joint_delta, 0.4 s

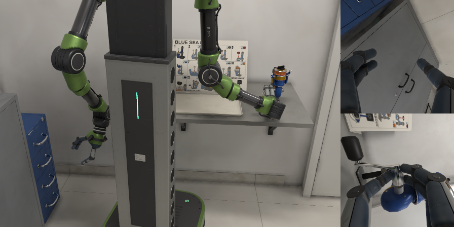R joints 77 -4 70 69 -77 -112, 382 -483 854, 95 17 27, -27 -2 96, 13, tips 0 -15 144, 12 14 146, -12 16 146. L joints -16 -46 81 5 -67 85, -82 340 628, -23 66 -72, -54 -70 -47, 72, tips 0 45 145, 12 -44 146, -12 -44 146. Torso joints 668. Base. Camera -1352 -449 1567, 86 23 -45, 26 -97 0

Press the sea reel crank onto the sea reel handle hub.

R501513486500499499487t500529484i500475487m500474487 L502500500499500499501t500500500i500500500m500500500 B500500500
